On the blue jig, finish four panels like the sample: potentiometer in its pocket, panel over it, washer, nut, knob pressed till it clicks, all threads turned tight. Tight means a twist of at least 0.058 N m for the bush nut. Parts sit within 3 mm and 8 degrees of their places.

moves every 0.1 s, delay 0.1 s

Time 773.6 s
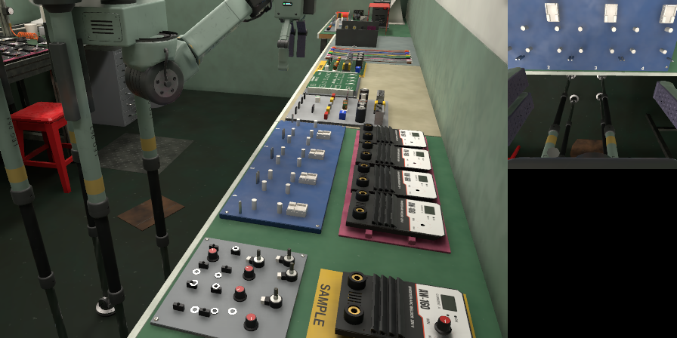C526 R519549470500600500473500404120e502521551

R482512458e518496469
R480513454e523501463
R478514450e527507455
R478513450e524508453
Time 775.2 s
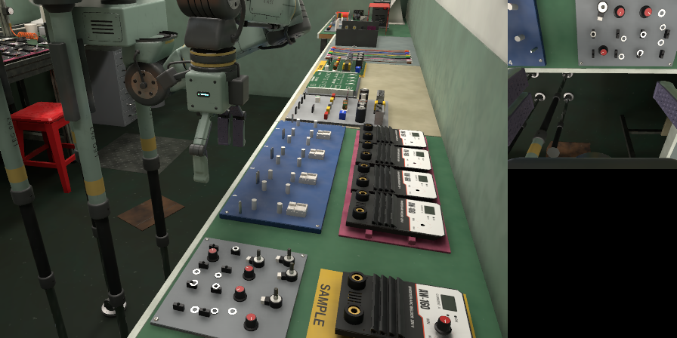C526 R483572387500600501472501404120e514528470

R487508468
R492506478
R497503489
hold
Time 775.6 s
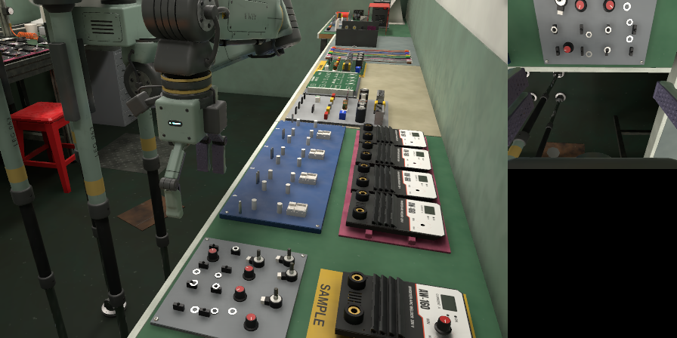C526 R479574377500600501472501404120e509529460

hold
hold
R513500504500496500460
R525500509500491500460
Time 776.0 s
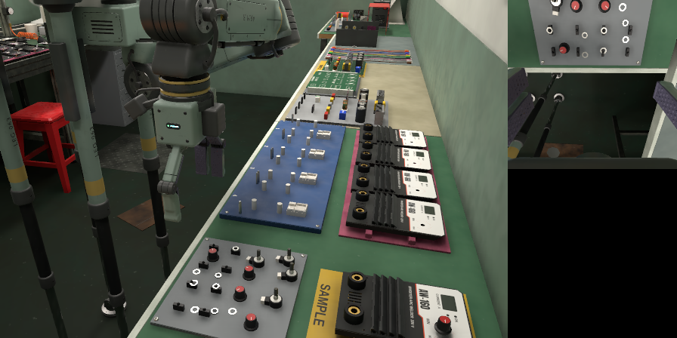C526 R479574377500600500473500404120e510529461

R536500513500487500460
R540501514500486500460
R538508513500487500460
R532517511500488500460
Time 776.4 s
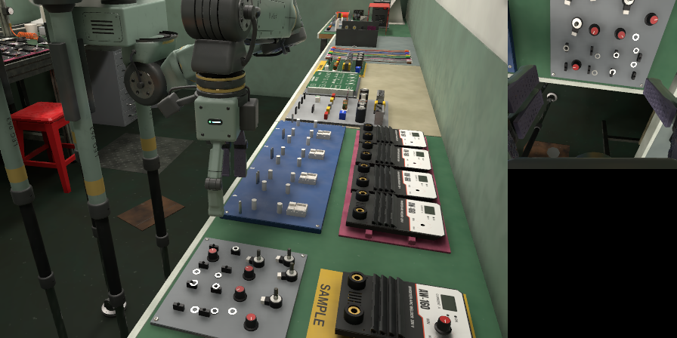C526 R494575382500600500491500400095e515530470

R523529508500491500460
R517538506500494499460
R510541504500497500460
R505536502500498500465
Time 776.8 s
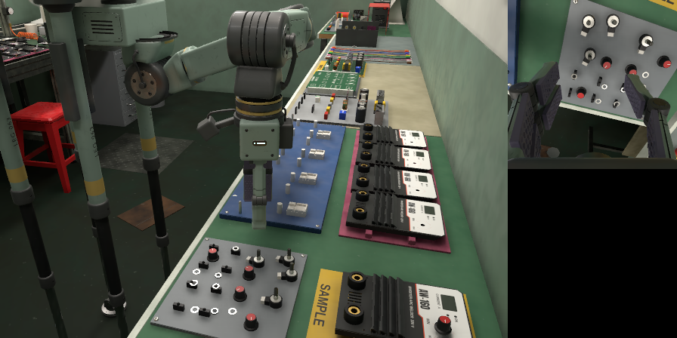C526 R503588385500600500503500400059e519536474

R501527501
R500518500
R500508500
hold
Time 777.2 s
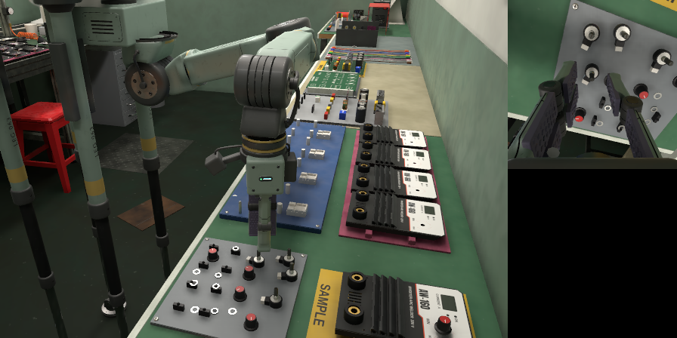C526 R504598386500600500504500400028e521540474

R500500500
hold
R500501500
R500507500
R499513500500501500500
R499514501
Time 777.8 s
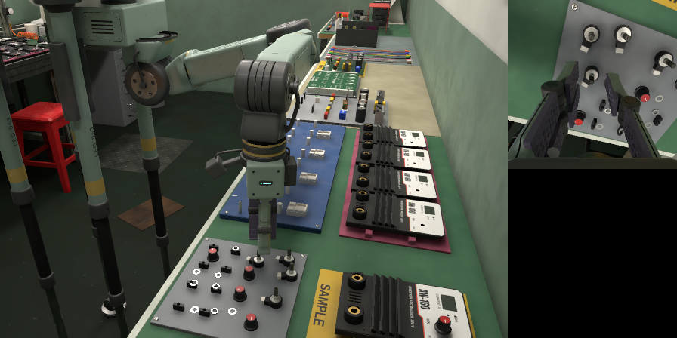C526 R504601386500600500503500400028e521541474

R500511501
R500506500
hold
hold
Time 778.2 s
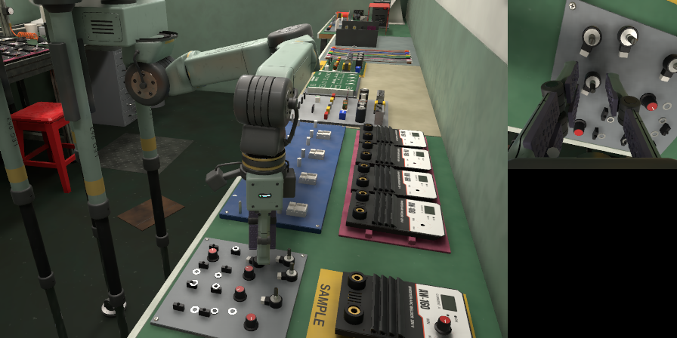C526 R504604386500600500503500400028e521543474

R500500500500500500472
hold
hold
hold
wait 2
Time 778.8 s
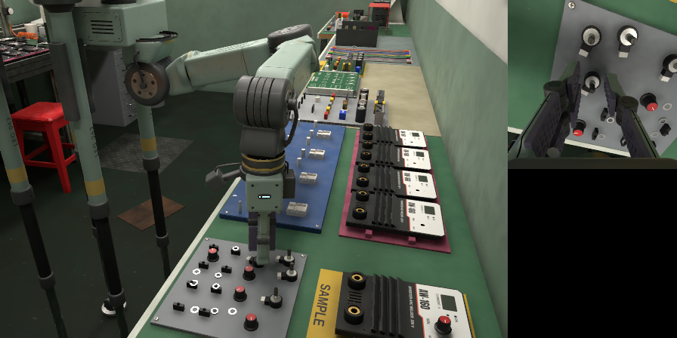C526 R504604386500600500503500400018e521543474

hold
hold
hold
hold
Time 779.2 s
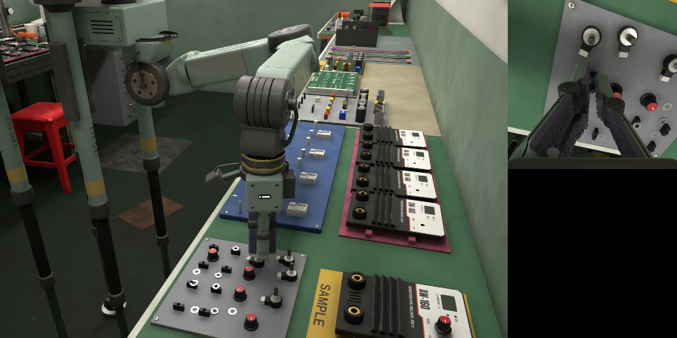C526 R504604386500600500503500400005e521543474

hold
hold
hold
hold
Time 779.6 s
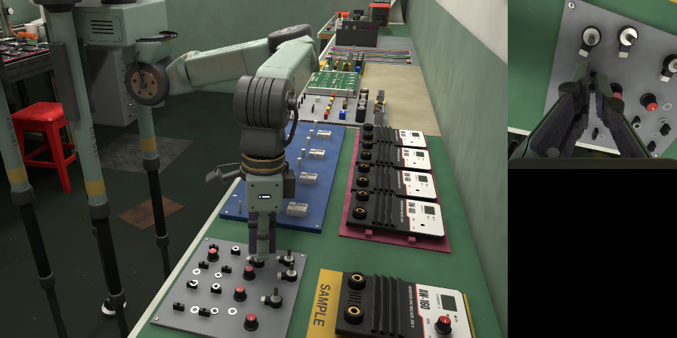C526 R504604386500600500503500400004e521543474

R500486500
R501473501
R503467505500499500500
R506470511500498500500
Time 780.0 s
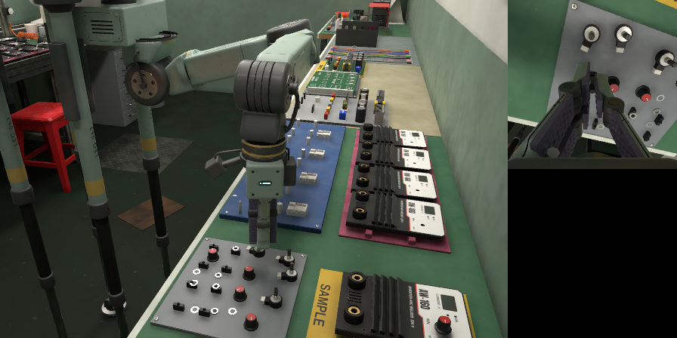C526 R504595386500600500503500400004e521539476

R513479523500496500500
R519488535501494500500
R523495543501493500500e507492544
R523499544500493501500
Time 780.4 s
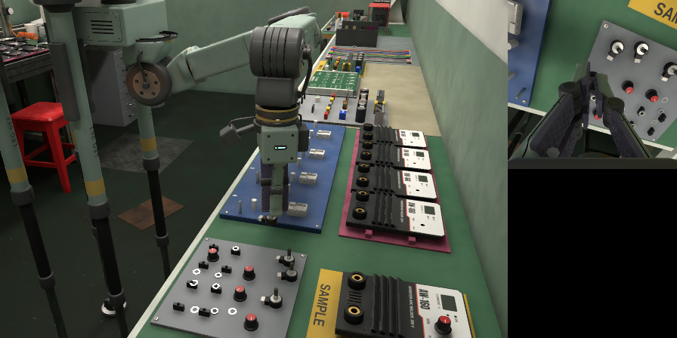C526 R511589399500600500511500401004e523535489

R524500546500492500500
R524501545501493500500
R521504540501494500500
R517508532501495501500
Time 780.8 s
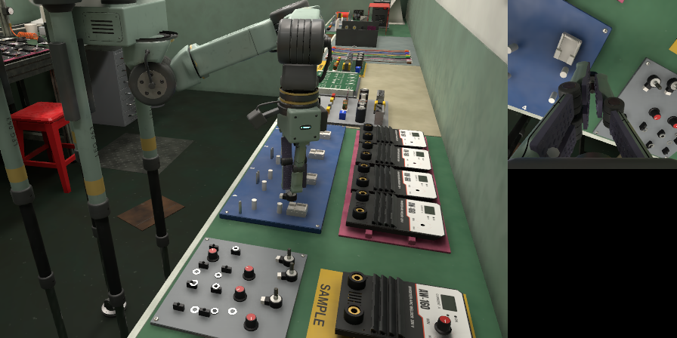C526 R521590418500600499521499402004e524535508

R511511520501496500500
R506512510
R501508502
R500503500
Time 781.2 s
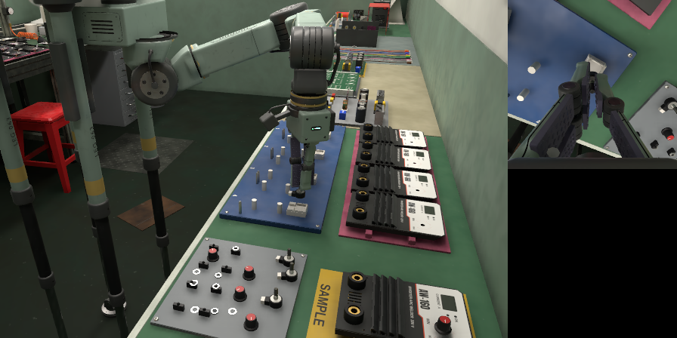C526 R524594423500600500524500403004e524537513

hold
hold
R500501500
R500504500
R500506500499501500500
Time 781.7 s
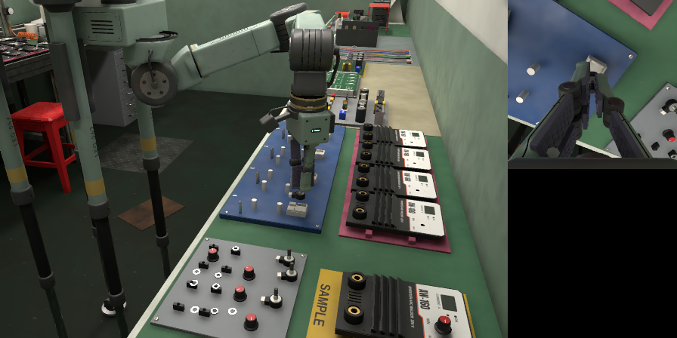C526 R524595423500600500524500403004e524537513

R500506499
R501506500500501501500
R501506500
R501506500
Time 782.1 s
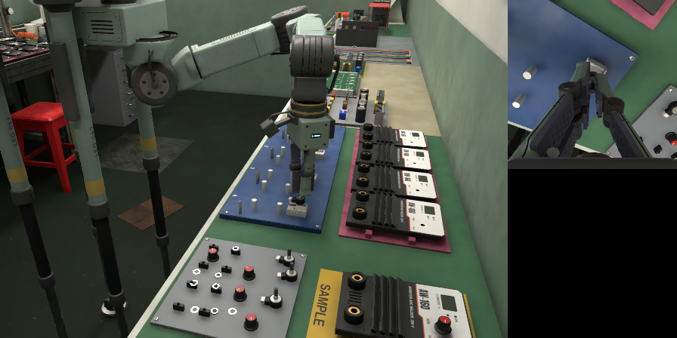C526 R524598423499600500523500403004e525539514

R500505500
R500505500
R500505500
R500505500
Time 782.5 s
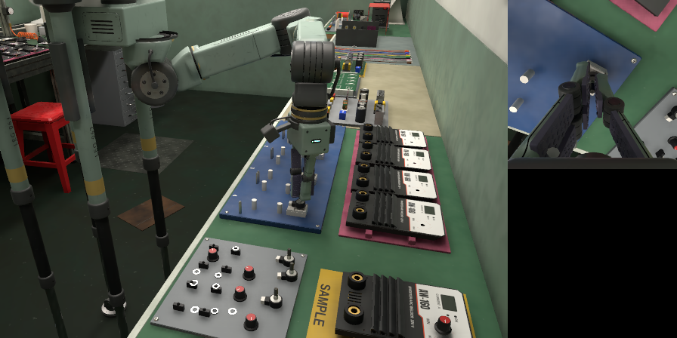C526 R524600423500600500523500403004e525539514

R500505500
R500505500
R500500500
hold
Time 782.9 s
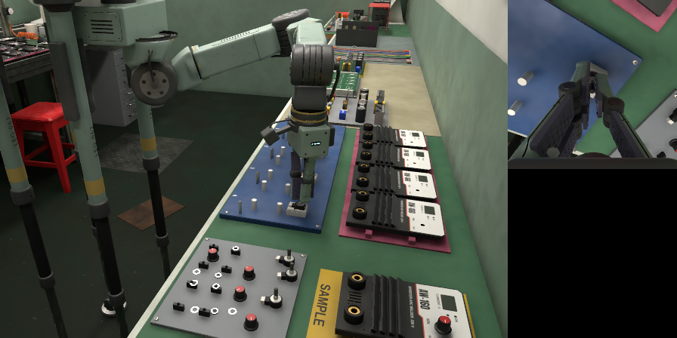C526 R524600423500600500523500403004e525540514

hold
hold
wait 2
R500500500500500500510
hold
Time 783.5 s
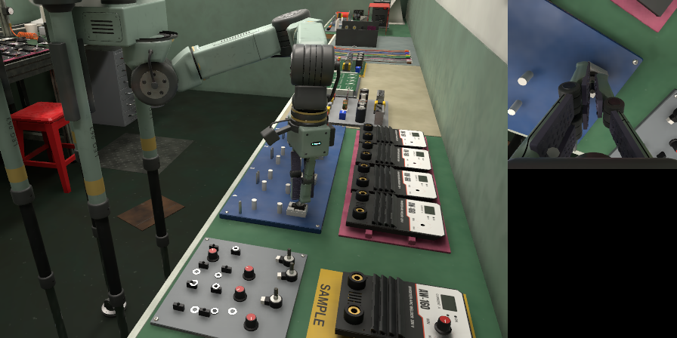C526 R524600423500600500523500403004e525540514

hold
hold
R500498500
R499490499
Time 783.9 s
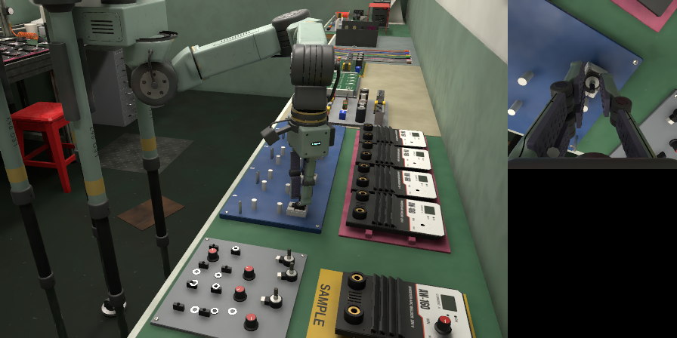C526 R524600423500600500523500403016e525540514

R499482497500501500514
R496480485500504500500
R492484471500507500500
R489492458500509500500
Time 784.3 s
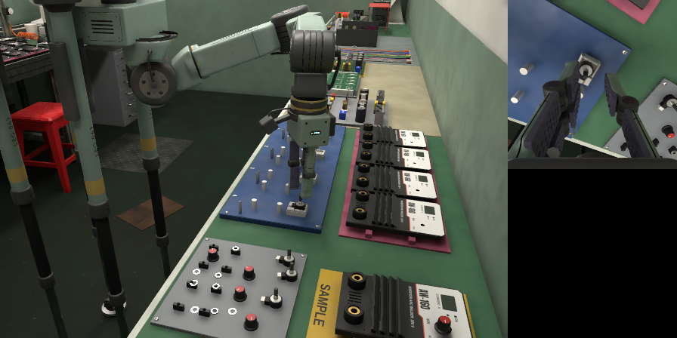C526 R523593417499600500518500402030e525537507

R487498453500511499500
R486500449500512499500
R486500449500511500500
R486500448499511500500
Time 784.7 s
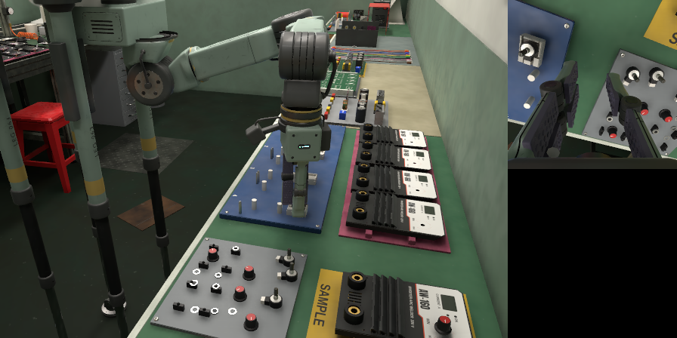C526 R517592396499600501502501400030e523538486

R487500449499511499500
R486500448499512499500
R486501448499512500500
R488507454499510499500
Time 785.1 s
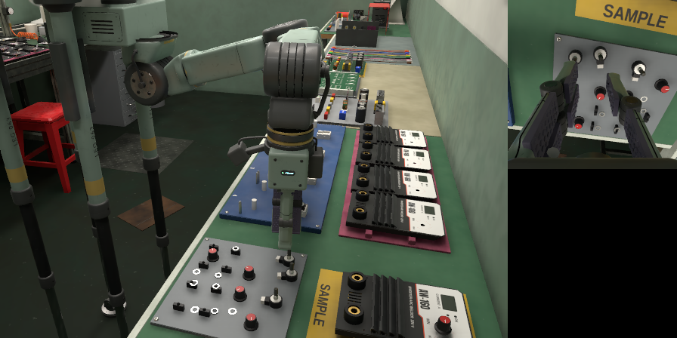C526 R511592375499600500485500401030e516541464

R490512462499509499500
R494515476
R498515489499503500500
R500510497
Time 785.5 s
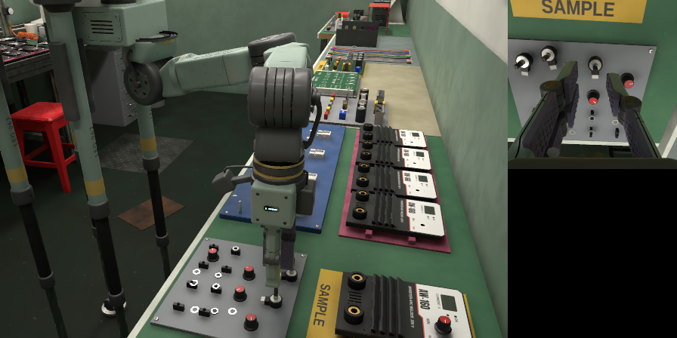C526 R508598364500600500476500403030e511545454

hold
hold
hold
R501506500
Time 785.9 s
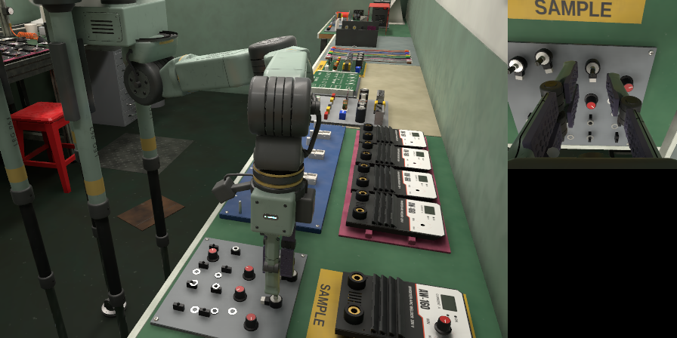C526 R508599363500600500476500403030e511545454

R502512500501499499500
R502517500
R500517499500500500500
R500514500
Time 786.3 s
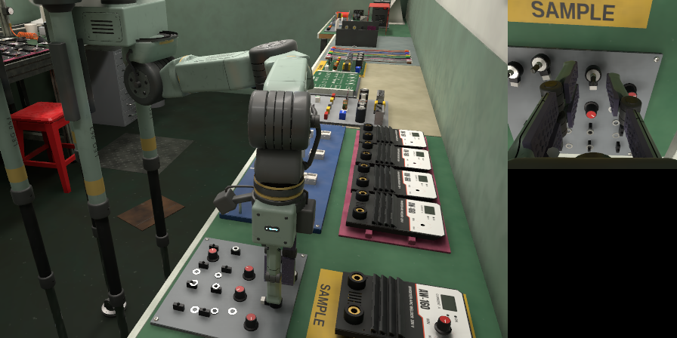C526 R508605363500600500476500403030e512548453

R500509500
hold
hold
R500500500500500500484
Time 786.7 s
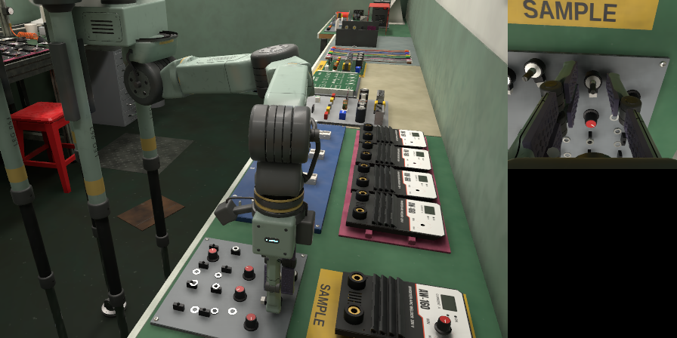C526 R508607363500600500476500403030e512549453

hold
hold
hold
hold
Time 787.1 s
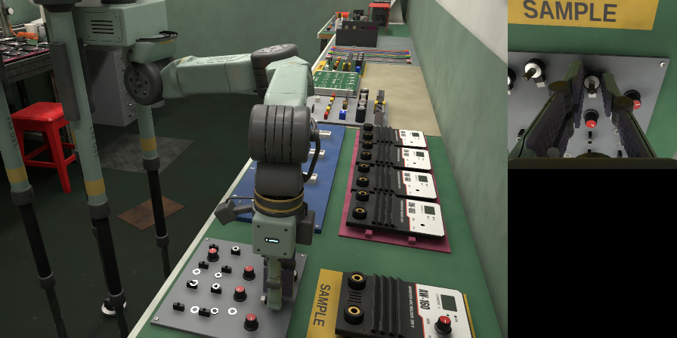C526 R508607363500600500476500403018e512549453

hold
R500500500500500500495
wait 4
R500485500
R500471501
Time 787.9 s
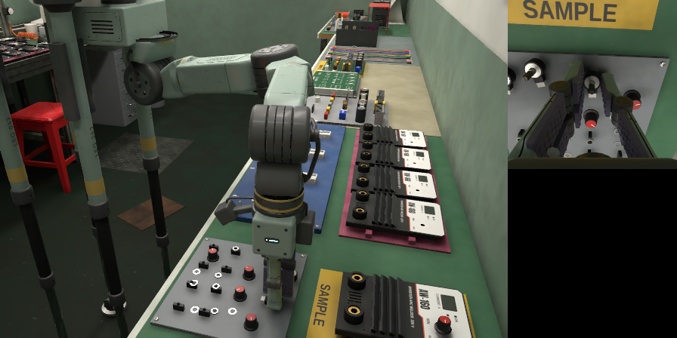C526 R508603363500600500476500403018e512548454

R501464508
R504470518
R509481533
R513491546
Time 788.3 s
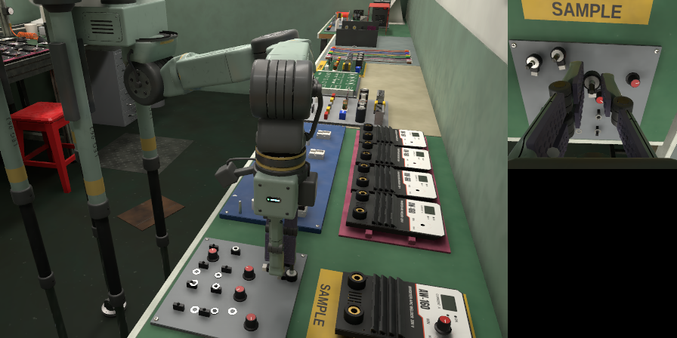C526 R510593371501600500476500403018e515542461

R515497553500501501500
R514499554
R514500555501501501500
R514501556
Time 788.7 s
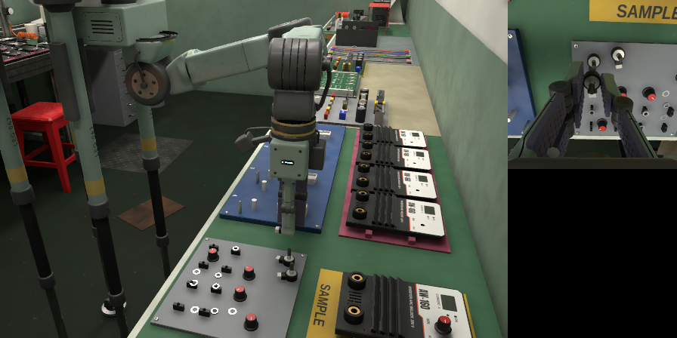C526 R516592393500600499475499403018e523540483

R514501555501501500500
R514501554
R515500555
R515500555501501501500
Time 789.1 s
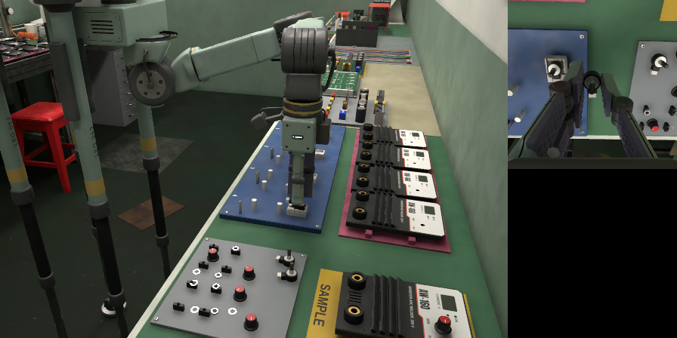C526 R522592416501600499474500403018e526540506

R515501556
R514501555
R514500555500501500500e488502553
R514502554e485503551
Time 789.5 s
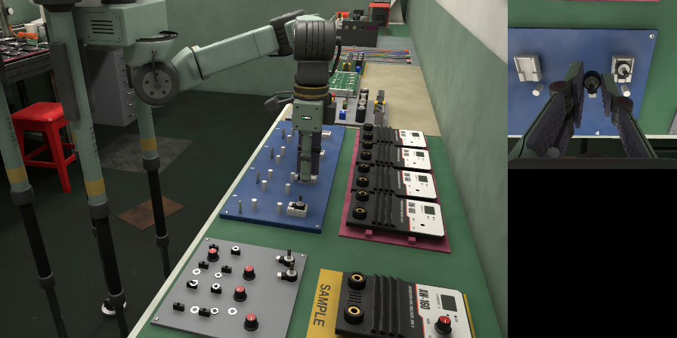C526 R528592439501600499473499404018e523541529

R512508548
R510515537501501501500
R506519523
R503518509
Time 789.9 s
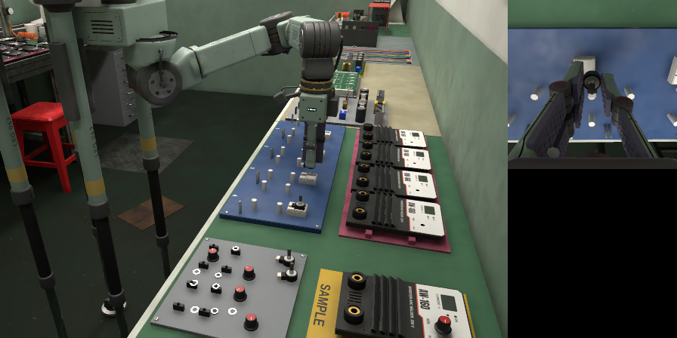C526 R532597455500600499472499404018e518545544

R501511502
hold
hold
hold
R500501499
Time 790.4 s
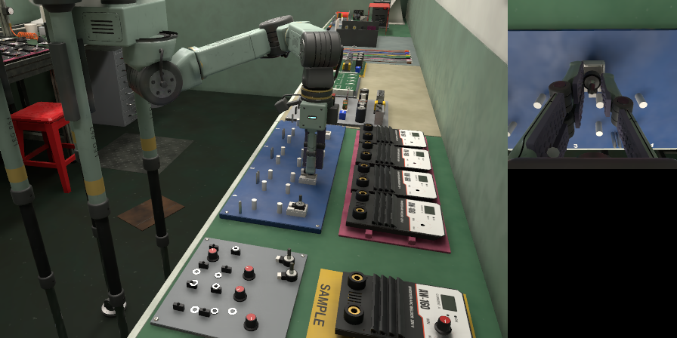C526 R532600455500600500472500404018e518547544

R500503499500502500500
R500505499500503500500
R500505500
R500505500
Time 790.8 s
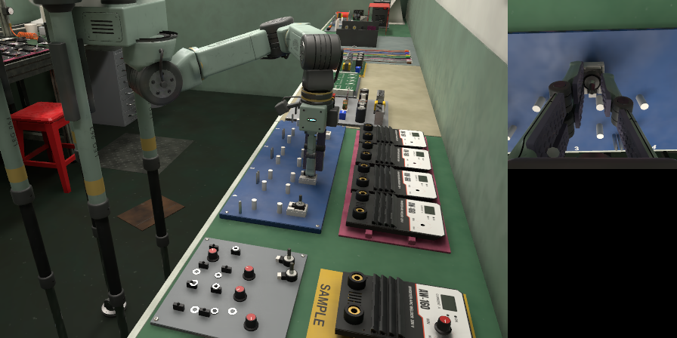C526 R532602455500600500469500405018e518548544

R500505500
R500505500
R500505500
R500500500
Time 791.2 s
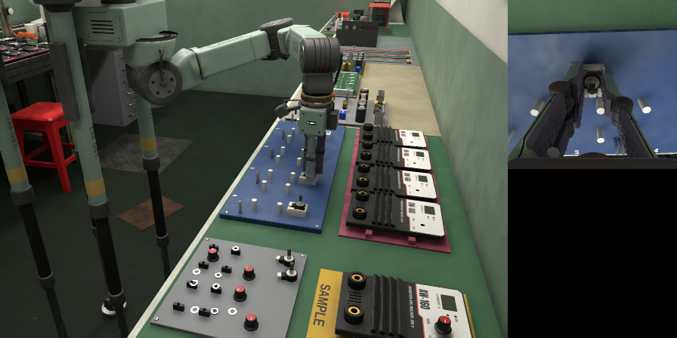C526 R532603455500600500469500405018e518548544

hold
hold
hold
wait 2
R500500500500500500510
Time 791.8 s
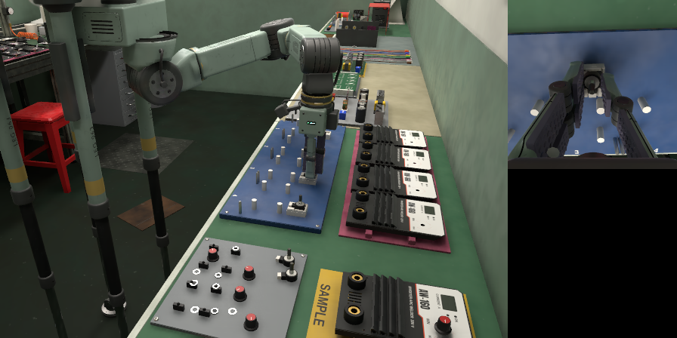C526 R532603455500600500469500405018e518548544

hold
hold
hold
R500496500
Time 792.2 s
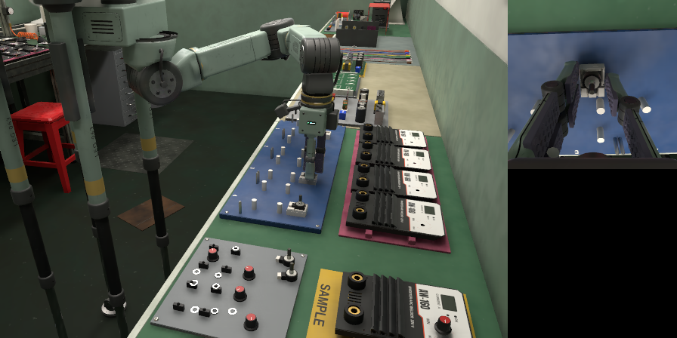C526 R532603455500600500469500405028e518548544

R500486500
R499477497
R498476490500499500500
R495482479500496500500
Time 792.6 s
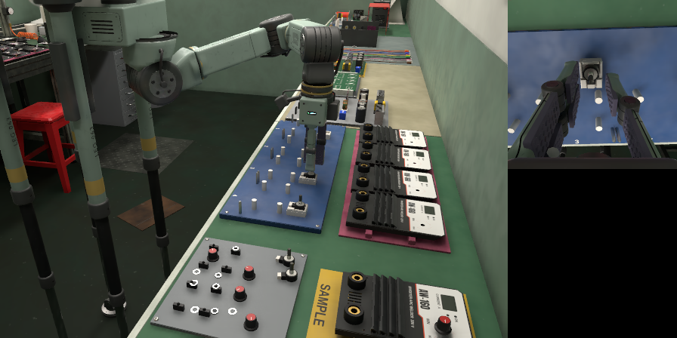C526 R532595454500600500470500405028e518544543

R492489464500494500500
R489495453500492500500
R488499447500491500500
R488500446500491500500
